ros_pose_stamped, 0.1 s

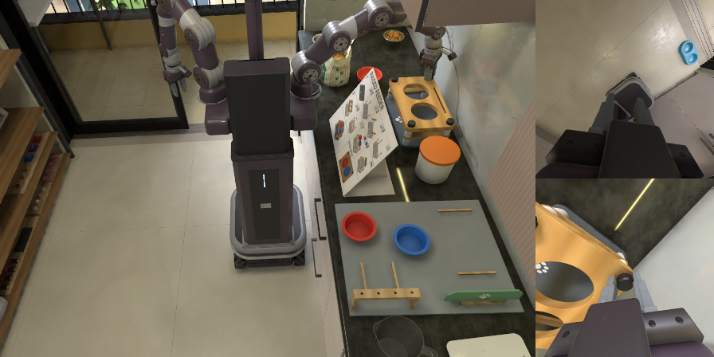R 153 -731 133, 3 -17 -98, 77 -62 13, 30. L 241 365 51, 0 0 -100, 64 -77 0, 36. Base. Camera -1317 -25 1260, 64 1 -77, -4 -100 -4
right_pose: {position: {x: 0.1532, y: -0.7305, z: 0.1326}, orientation: {x: 0.900, y: 0.426, z: -0.025, w: 0.083}}
right_gripper: {position: 0.0298}
left_pose: {position: {x: 0.2412, y: 0.3653, z: 0.0508}, orientation: {x: 0.941, y: 0.339, z: 0.002, w: 0.001}}
left_gripper: {position: 0.0364}
base: {forward: 0.0000, left: 0.0000, turn_left: 0.000}

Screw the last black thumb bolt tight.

right_pose: {position: {x: 0.1540, y: -0.7306, z: 0.1332}, orientation: {x: 0.954, y: 0.287, z: -0.011, w: 0.083}}
right_gripper: {position: 0.0257}
left_pose: {position: {x: 0.2413, y: 0.3651, z: 0.0508}, orientation: {x: 0.941, y: 0.339, z: 0.002, w: 0.000}}
base: {forward: 0.0001, left: 0.0000, turn_left: 0.000}
